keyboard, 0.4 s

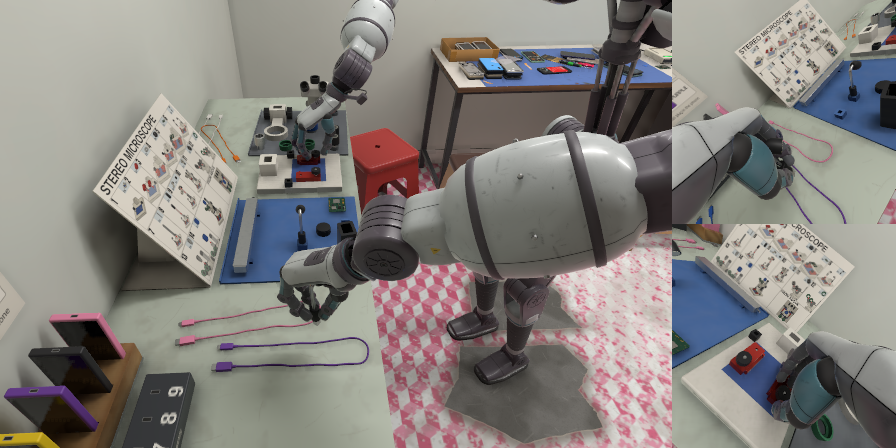R -65 620 1056, 0 100 2, -97 1 -24, 31, tips 21 32 153, 34 83 154, 9 84 154. L -38 566 434, 0 100 0, 94 0 -34, 5, tips 21 -44 152, 34 -67 154, 8 -71 153. Base. Camera 1478, 0 65 76, 100 1 0

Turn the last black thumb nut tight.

R> d1 q27 x1 L> x5
